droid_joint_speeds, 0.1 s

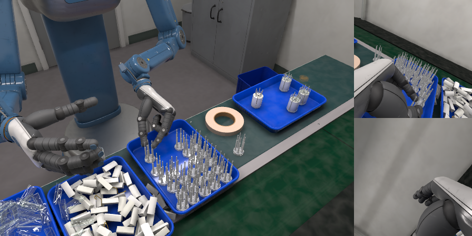R joints 9 14 9 103 86 -41 29, 784 -242 314, 34 93 12, 94 -35 7, 136, tips 21 -15 175, 30 148 177, 6 149 178, -18 150 173, -40 147 146. L joints 14 16 -49 109 -25 -63 119, 703 -60 72, 53 -61 -58, -76 -65 0, 3, tips 22 -48 176, 23 -80 178, 9 -64 89, -15 -61 79, -32 -60 72. Torso joints 405. Camera 1256 -335 725, -62 42 -67, 56 83 0

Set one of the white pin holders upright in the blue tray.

[0.00, 0.00, 0.00, 0.00, 0.00, 0.00, 0.00, 0.00, 0.000, 0.000, 0.000, 0.000, 0.000, 0.000, 0.000, 0.000, 0.000, 0.000, 0.000, 0.000, 0.000, 0.000, 0.000, 0.00, 0.00, 0.00, 0.00, 0.00, 0.00, 0.00, 0.97, 0.002, 0.038, 0.006, -0.004, -0.046, 0.010, 0.000, 0.000, 0.000, 0.000, 0.000, 0.000, 0.000, 0.000, 0.000, 0.000]
